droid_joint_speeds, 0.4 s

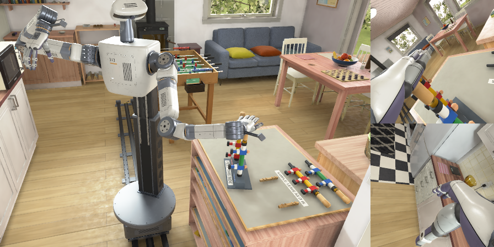R joints 116 73 -63 134 -81 104 -119, 358 -276 534, 0 1 -100, 100 0 0, 96, tips 15 -12 123, 21 106 124, 4 106 125, -13 107 122, -28 104 102. L joints 46 17 67 80 -104 -101 73, 203 678 259, -45 9 -89, 88 -14 -46, 29, tips 56 -104 74, 27 -143 97, 4 -153 102, -17 -145 97, -40 -123 85. Torso joints 824. Base. Camera 1312 746 932, -82 -28 -49, -33 94 2

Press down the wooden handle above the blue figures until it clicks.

[0.00, 0.05, 0.01, 0.01, 0.01, -0.01, -0.03, 0.00, 0.000, 0.000, 0.000, 0.000, 0.000, 0.000, 0.000, 0.000, 0.000, 0.000, 0.000, 0.000, 0.000, 0.000, 0.000, 0.03, -0.02, -0.05, 0.12, -0.04, -0.02, -0.12, 0.69, 0.000, 0.000, 0.000, 0.000, 0.000, 0.000, 0.000, 0.000, 0.000, 0.000, 0.000, 0.000, 0.000, 0.000, 0.000, 0.000, 0.000, 0.000, 0.000]
